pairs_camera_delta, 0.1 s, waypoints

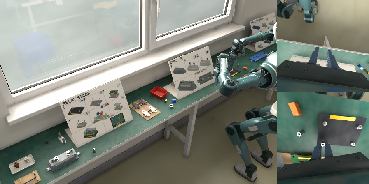R 819 -239 2248, -1 79 61, -54 51 -67, 12. L 586 -68 1880, 0 80 61, -83 34 -44, 28. Base. Camera 1229, 0 -79 -61

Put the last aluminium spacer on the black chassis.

R: position x=+0 y=+5 z=+4 rotation rx=+0.0 ry=+0.3 rz=-0.4 grip=-5 | L: position x=+0 y=+0 z=+0 rotation rx=+0.3 ry=+0.6 rz=+0.6 | base forward=+0 left=+0 turn_left=+0.0
